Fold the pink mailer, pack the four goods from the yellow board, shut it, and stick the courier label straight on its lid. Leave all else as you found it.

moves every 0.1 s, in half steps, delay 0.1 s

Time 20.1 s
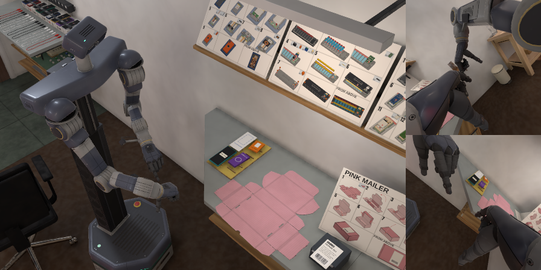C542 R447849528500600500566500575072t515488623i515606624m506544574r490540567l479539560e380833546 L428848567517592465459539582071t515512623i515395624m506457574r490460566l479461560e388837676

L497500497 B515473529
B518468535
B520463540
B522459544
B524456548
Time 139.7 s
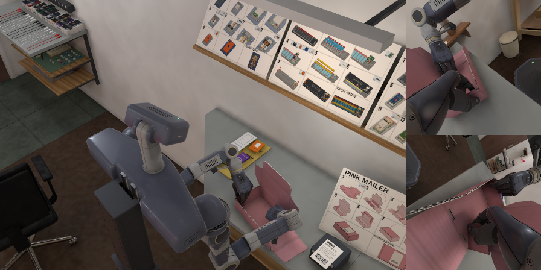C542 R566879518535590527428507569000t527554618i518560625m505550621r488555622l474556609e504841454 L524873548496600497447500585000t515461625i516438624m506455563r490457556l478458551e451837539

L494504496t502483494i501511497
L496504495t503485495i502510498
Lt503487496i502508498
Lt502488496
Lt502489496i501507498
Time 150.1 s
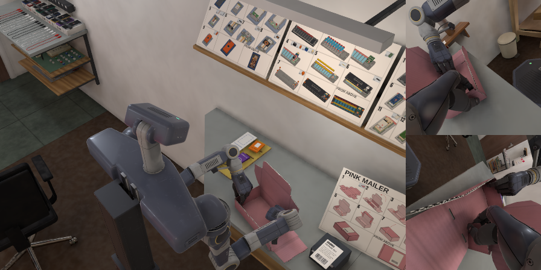C542 R566879518535590527428507569000t527554617i518560625m504550622r488555622l474556609e504841454 L524874548494600497448500586001t515462625i516437624m506454560r490457556l478458551e451837540

hold
Lt501490497i501507498
hold
Li501507498
Lt502486495i502510497m500501502
Lt504473488i504523491m500501503r500500501l501501501
Lt506460477i507536481
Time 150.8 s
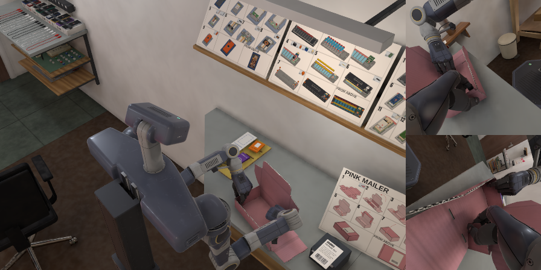C542 R566879518535590527428507569000t527554617i518560625m504550622r488555622l474556609e504841454 L524873548493600496448500585000t515460625i516436625m506454562r490457556l478458551e451837540

Lt507457473i508538478m500501502l501500501
Lt507457473r499499499l500499500
Lm500501501l500499499
hold
hold
Lt506459476i507534481
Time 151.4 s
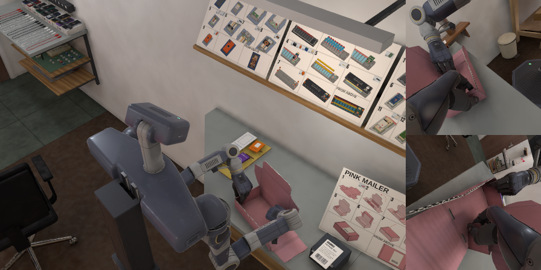C542 R566879518535590527428507569000t527554617i518560625m504550622r488555622l474556609e504841454 L524873548493600497448499585000t515459624i516439624m506454562r489457556l478458551e451837540

L497516497t505466482i505527487
L497530495t504471487i504522491
L497542495t503475489i503518493m500501501
L497548493t502476490i502515494
L496548495t502477491i502513496
L494544496t502477491i502510496
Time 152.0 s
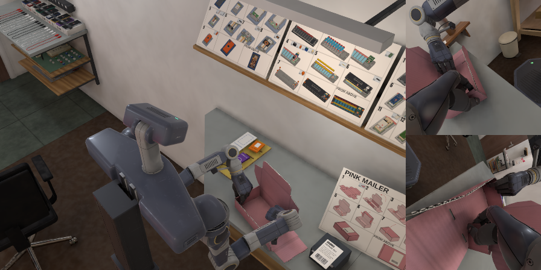C542 R565879517535589528428507569000t527554618i518560625m504550622r488555622l474556609e504841454 L524874547496600497448500585000t515463625i516442623m506455559r489457556l478458551e451837539

L493542499t502478492i502508498
Li501508497
Lt501479492i500507498
hold
Lt501479493
hold
Lt501479493i501506498
hold
hold
hold
L493542499
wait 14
L491536500t503469487i503516494m500500506r500500501l500500501
L491530500t506456476i506528485
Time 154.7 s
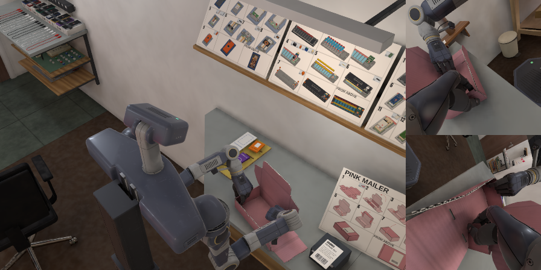C542 R566879517535590528428507569000t527554617i518560625m504550622r488555622l474556609e504841454 L524874547495600498448499585000t515464626i516442623m507455558r490457556l478458551e451837539

L491524500t507452471i507532481m500500505
L491518500r500500499l501500499
L491512500
L491508500495500503500
L493508499i507532481m500501503
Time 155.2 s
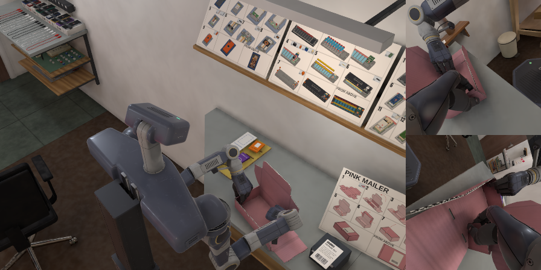C542 R566879518534590527428507569000t527554617i518560625m504550622r488555622l474556609e504841454 L524874548494600497448499585000t515461625i516443623m507454560r490457556l478458551e451837539

Rt495522485m500498498l499500500 L493508499
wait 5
L493514499
L493526499
L490538498
L488546499
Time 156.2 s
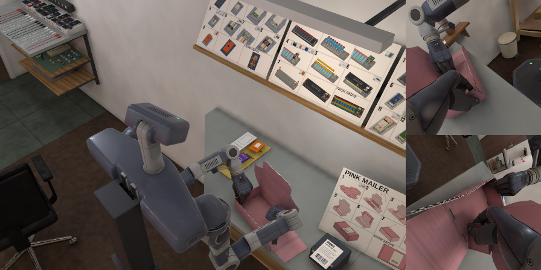C542 R566879517535590528428507569000t527554617i518560625m504550621r488555622l473556609e504841454 L524874547495600497448500585000t515462625i516444623m507455559r490457556l478458551e451837539

L488550499
L489548501
L489546501
L489544501
hold
L489542501
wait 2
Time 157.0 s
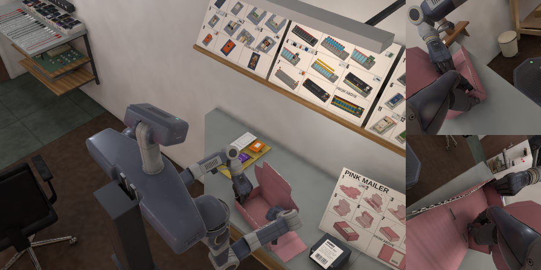C542 R566879517535590528428507569000t527554617i518560625m504551621r488555622l473556609e504841454 L524874547496600498448499585000t515463625i516444623m507455559r490457556l478458551e451837539

Lt505458477i505525486
Lt504462481i504521489
Lt503466484i503517492
Lt503468486i502515493m500500504
Lt503470487i503514494
L489544501t502471488i502512495
Lt502472488
L489542501t502473489i501511495
hold
Li502510496
Lt502474490
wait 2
L489542501496500506500t503468486i503515493
L488544499500500509500t503467485i503517492
L488544499503500512500
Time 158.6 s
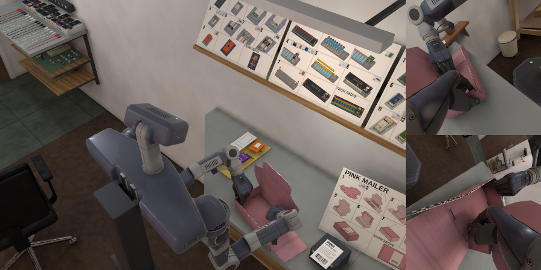C542 R566879517535590528428507569000t527554617i518560625m504551621r488555622l473556609e504841454 L524874547495600500448498585000t515463625i518444623m507455559r490457556l478458551e451837539

L490542498503500512500t503467485
L490542498503500512500
L490544498503500512500
L490544498501500511500
hold
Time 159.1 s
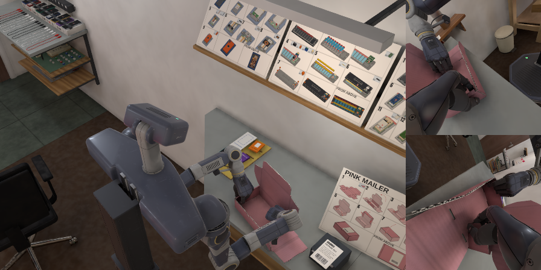C542 R566879517535590528428507569000t527554617i518560625m504551621r488555622l473556609e504841454 L524875548490599506448489585000t515462625i518444622m507455557r490457556l478458551e452836539

hold
L488544499
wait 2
L490544498500500509500t503471487i501513494
L490544498503502512500t503473489i501511496
L489544496505502511500t502475490i501510497
L490542498508502512500t502476490i501509497
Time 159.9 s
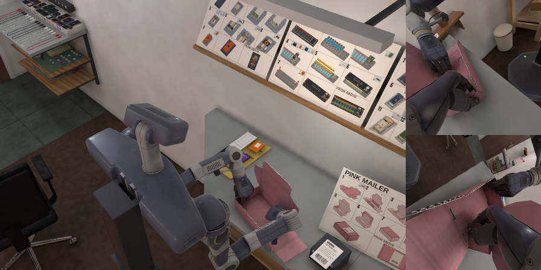C542 R566879517535590528428507569000t527554617i518560625m504551621r488555622l473556609e504841454 L524875547487599510449485585000t515462625i517444622m507455557r490457556l478458551e453836539

L490542498508502512500t502477491i501508497
L490542498508502512500
L490542498505500511500i501507498
L489542501t502477492
Lt502477492
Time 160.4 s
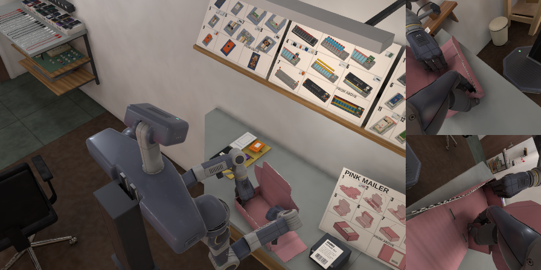C542 R566879517535590528428507569000t527554617i518560625m504551621r488555622l473556609e504841454 L524876547482597518451475583000t515463625i516444622m507455557r490457556l478458551e454836539

Li501506498
L487542501t502477492
hold
hold
hold
